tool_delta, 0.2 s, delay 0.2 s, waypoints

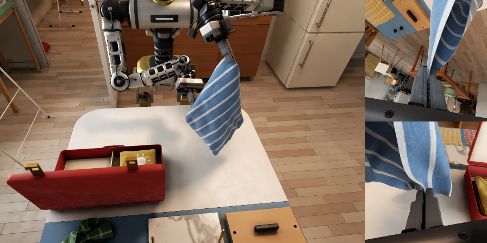R 71 634 770, 21 42 -88, -91 -24 -33, 2. L 165 382 705, 45 70 -55, 65 17 74, 2. Base. Camera 841, 2 68 73, 100 -3 0

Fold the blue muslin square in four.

R507530480515489479499 L498531504496514482501 B500500500
